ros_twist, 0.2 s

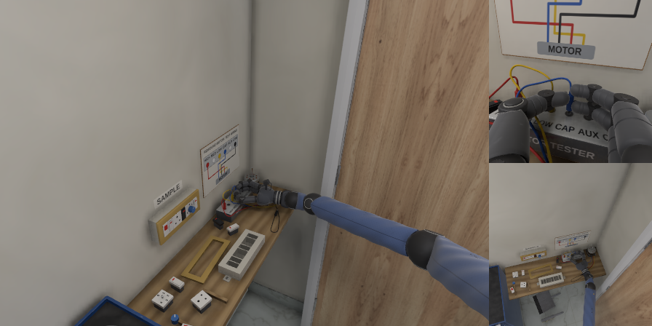R 1133 -70 930, 58 82 0, 82 -58 3, 1, tips 0 -13 159, 15 9 160, -15 13 161. Base. Camera 55 254 1663, 84 -28 -47, -32 -95 1

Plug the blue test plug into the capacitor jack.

twist: {linear: {x: 0.000, y: -0.002, z: -0.025}, angular: {x: 0.00, y: 0.00, z: 0.00}}
gripper: {position: 0.000}
thumb: {thumb_x: 0.000, thumb_y: 0.000, thumb_z: 0.000}
index: {index_x: 0.000, index_y: 0.000, index_z: 0.000}
middle: {middle_x: 0.000, middle_y: 0.000, middle_z: 0.000}
cmd_vel: {linear: {x: 0.000, y: 0.000}, angular: {z: 0.00}}
